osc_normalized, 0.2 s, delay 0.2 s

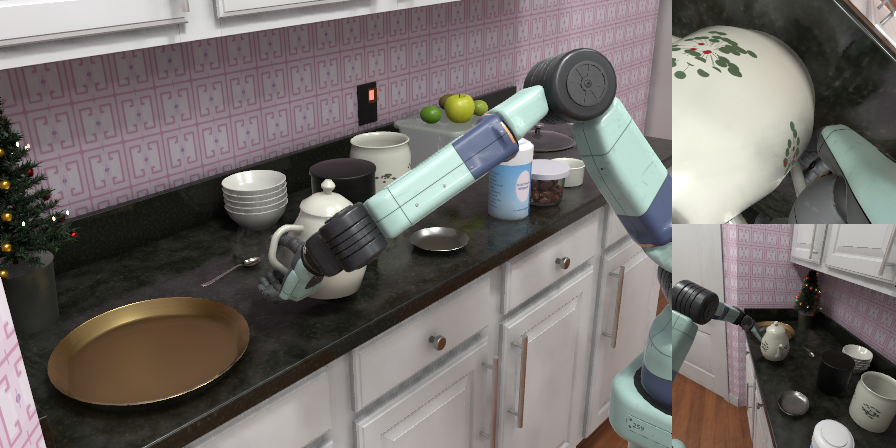R 446 -523 108, 0 -100 5, -4 -5 -100, 48, tips 20 17 125, 19 81 125, 4 80 125, -13 80 121, -28 82 109. Camera 1059 313 583, -62 -69 -38, -73 68 -5

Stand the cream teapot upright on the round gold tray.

[0.000, 0.000, 0.000, 0.000, 0.000, 0.000, -0.09, -0.006, -0.003, -0.002, 0.007, -0.005, -0.002, 0.000, 0.000, 0.000, 0.000, 0.000, 0.000, 0.000, 0.000, 0.000]
